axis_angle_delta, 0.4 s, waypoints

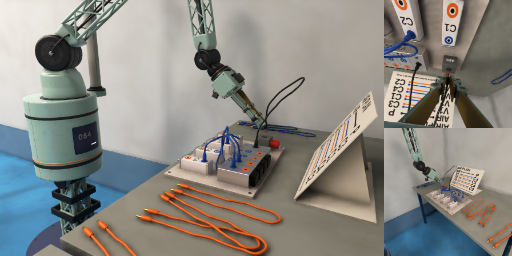R 788 320 921, 70 2 -71, -2 100 0, 11. Base. Camera 1077 -735 1208, -48 83 -29, 87 50 0

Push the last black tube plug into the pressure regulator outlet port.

position: 0.0 0.0 -0.2; rotation: 0.07 1.00 -0.02 0.6; gripper: 0.0
base: 0.0 -0.1 0.0
